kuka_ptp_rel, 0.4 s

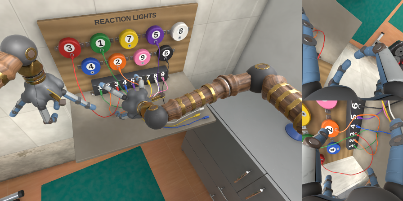R joints 22 76 -105 116 9 -83 -42, 733 77 174, 86 16 -49, -47 63 -62, 174, tips 0 -101 182, 129 0 170, 0 93 183, -129 0 170. L joints 61 85 -83 101 86 -98 29, 679 366 234, 0 0 -100, -98 18 0, 20, tips 0 20 163, 140 0 163, 0 -20 162, -146 0 157. Torso joints 394. Base. Camera 169 184 821, 60 -24 -77, -33 -94 4

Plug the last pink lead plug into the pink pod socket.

R: GRIP(195.3)
R: SET_thumb({thumb_x 0.0, thumb_y -5.1, thumb_z -2.2})
R: SET_index({index_x 4.7, index_y 0.0, index_z -4.1})
R: SET_middle({middle_x 0.0, middle_y 6.3, middle_z -1.3})
R: SET_ring({ring_x -5.1, ring_y 0.0, ring_z -4.3})
L: GRIP(19.8)
